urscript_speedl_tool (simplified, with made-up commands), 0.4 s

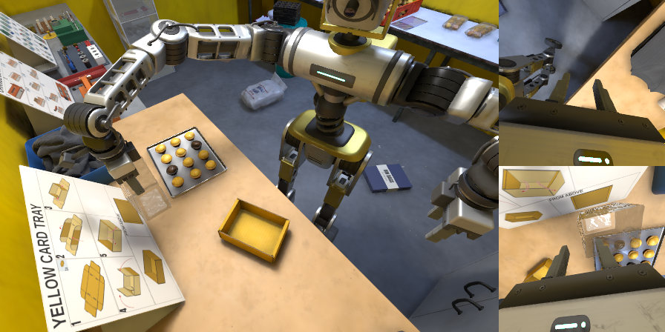R -318 502 350, 0 100 0, -59 0 80, 50. L 358 478 208, 0 100 0, -47 0 -89, 44. Base. Camera 689, -3 79 62, 100 4 0

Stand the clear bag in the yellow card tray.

right: speedl(in_tool([0.001, 0.004, 0.151, 0.00, 0.00, 0.04]), a=5)
right: rq_move(140)
left: speedl(in_tool([0.000, 0.000, 0.000, 0.00, 0.00, 0.00]), a=5)
left: rq_move(153)
set_base([0.000, 0.000, 0.000])
